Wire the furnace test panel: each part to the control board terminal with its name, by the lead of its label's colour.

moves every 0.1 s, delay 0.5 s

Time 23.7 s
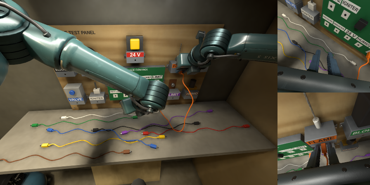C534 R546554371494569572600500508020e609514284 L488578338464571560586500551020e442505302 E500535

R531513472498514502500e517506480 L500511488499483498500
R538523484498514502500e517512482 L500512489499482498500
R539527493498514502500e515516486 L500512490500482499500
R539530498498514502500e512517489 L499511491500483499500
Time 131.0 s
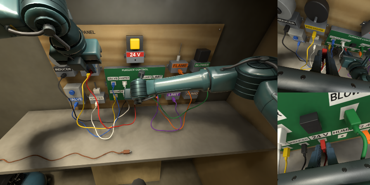C534 R495590370494569572600500508022e568530310 L457540342495577564600499509012e390509282 E500535

R511492466500507500500 L520498503
R517490460500511500500 L524498504
R525488459499513500500 L526499504
R531487462499515499500 L527499504
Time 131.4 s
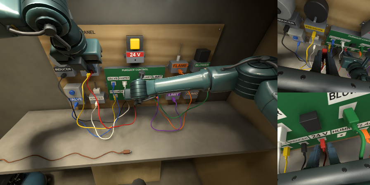C534 R496589367495570571600500507020e569530309 L459540342495577564600499509012e391509283 E500535

R537486467499516499500 L527499505
R541486471499515500500 L527499505
R544486476499514500500 L527499506501500501500
R546486481499512500500 L527499506
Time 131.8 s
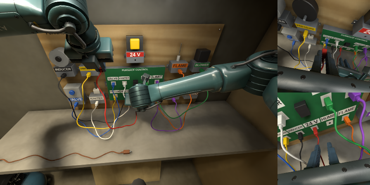C534 R503585351505570571600500492020e573525308 L468539344494577563600500509012e400506289 E500535

R548486486499508500500 L526499507
R548486490500505499500 L525499508
R548487495 L525500510
R547488500 L521501513
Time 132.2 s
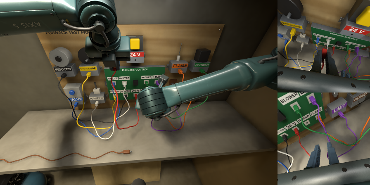C534 R520579338521570568596500471020e582521304 L480539346494577564600500509012e411504294 E500535

R544488506e541501463 L515502516
R537490510 L509502517e512500503
R526493511 L504501515
R515496509 L501500510
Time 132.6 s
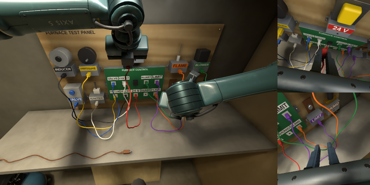C534 R541573333526571566593500463020e600519293 L492539350494577564600501509012e422503298 E500535

R506498505
L499500501
R500500500
hold
